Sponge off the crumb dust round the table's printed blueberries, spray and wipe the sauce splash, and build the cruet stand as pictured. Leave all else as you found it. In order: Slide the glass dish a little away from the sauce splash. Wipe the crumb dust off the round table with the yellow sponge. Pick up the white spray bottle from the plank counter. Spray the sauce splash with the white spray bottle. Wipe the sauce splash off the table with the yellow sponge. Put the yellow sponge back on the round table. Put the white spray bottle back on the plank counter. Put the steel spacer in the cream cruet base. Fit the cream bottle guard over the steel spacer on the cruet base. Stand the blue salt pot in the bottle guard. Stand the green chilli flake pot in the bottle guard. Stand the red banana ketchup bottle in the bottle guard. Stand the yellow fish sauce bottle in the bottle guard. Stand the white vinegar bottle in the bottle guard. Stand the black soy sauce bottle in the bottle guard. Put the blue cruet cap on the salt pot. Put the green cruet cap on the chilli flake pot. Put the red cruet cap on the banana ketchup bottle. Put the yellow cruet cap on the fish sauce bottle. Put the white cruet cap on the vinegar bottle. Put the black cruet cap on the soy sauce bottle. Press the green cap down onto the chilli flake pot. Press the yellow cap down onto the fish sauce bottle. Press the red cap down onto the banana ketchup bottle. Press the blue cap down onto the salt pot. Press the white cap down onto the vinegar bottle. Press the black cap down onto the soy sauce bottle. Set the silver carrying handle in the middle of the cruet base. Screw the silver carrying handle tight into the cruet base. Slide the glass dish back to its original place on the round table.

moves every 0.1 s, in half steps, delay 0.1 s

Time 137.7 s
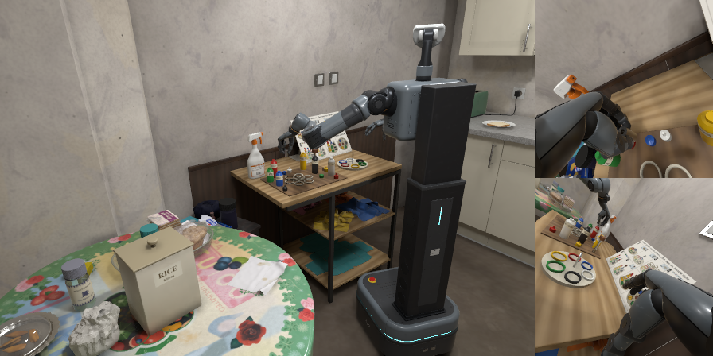C521 R667654812470595501405469504096t517487622i529606623m506607625r482607621e721598729 L522652736499600500583501444010t517467624i525440624m506441625r487458557e545603630

L607504534500522500500e509518524
L606506533498520499500
L607506534499520497500
L606504536501522498500
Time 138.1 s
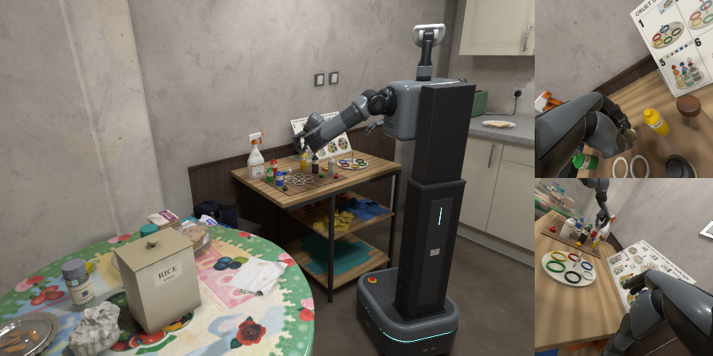C521 R667654812470595501405469504096t517487622i529606623m506607625r482607621e721597729 L548653744500600500571500430010t517467624i525440624m506441625r487458557e548608636

L607504534500522500500t502486496i499506498m500507497r500499499
L607504534500520500500t502488496
L607504534500520500500t502489497i500505499m500506497e520518546
L606506533501522498500
